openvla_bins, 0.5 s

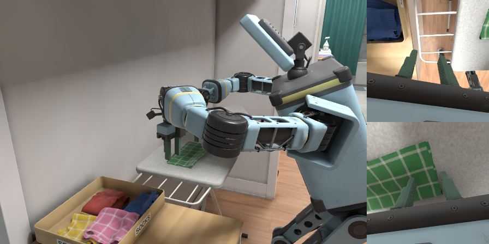R 78 77 1456, 0 96 29, 49 -25 83, 48. L -37 112 1038, -1 94 34, 61 -27 74, 41. Base. Camera 1466, -1 -95 -33

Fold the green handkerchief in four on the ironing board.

128 135 130 128 116 124 110 133 133 104 129 100 118 96 128 128 128
